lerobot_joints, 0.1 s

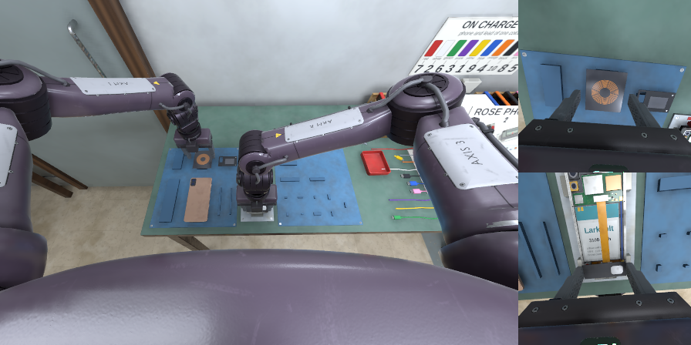R joints 84 10 -113 102 -68 -11 0, 351 7 35, 0 0 -100, 1 -100 0, 69. L joints 92 29 -125 75 -57 10 -40, 553 215 37, 0 0 -100, 2 -100 0, 78. Torso joints 770. Base. Head 0 60. Camera 123 1 661, 49 0 -87, 0 -100 0
{"right_j1.pos": 83.7, "right_j2.pos": 9.8, "right_j3.pos": -112.6, "right_j4.pos": 101.8, "right_j5.pos": -68.0, "right_j6.pos": -11.2, "right_j7.pos": 0.4, "right_grip.pos": 63, "left_j1.pos": 92.4, "left_j2.pos": 28.6, "left_j3.pos": -124.8, "left_j4.pos": 74.6, "left_j5.pos": -57.5, "left_j6.pos": 10.4, "left_j7.pos": -40.3, "left_grip.pos": 71, "t1.pos": 770.3, "forward.pos": 0.0, "left.pos": 0.0, "turn_left.pos": 0.0, "pan.pos": -0.1, "tilt.pos": 60.1}

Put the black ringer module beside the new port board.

{"right_j1.pos": 83.4, "right_j2.pos": 9.7, "right_j3.pos": -112.8, "right_j4.pos": 101.6, "right_j5.pos": -67.7, "right_j6.pos": -11.4, "right_j7.pos": 0.2, "right_grip.pos": 55, "left_j1.pos": 92.4, "left_j2.pos": 28.6, "left_j3.pos": -124.8, "left_j4.pos": 74.6, "left_j5.pos": -57.5, "left_j6.pos": 10.4, "left_j7.pos": -40.3, "left_grip.pos": 71, "t1.pos": 770.3, "forward.pos": 0.0, "left.pos": 0.0, "turn_left.pos": 0.0, "pan.pos": -0.1, "tilt.pos": 60.1}
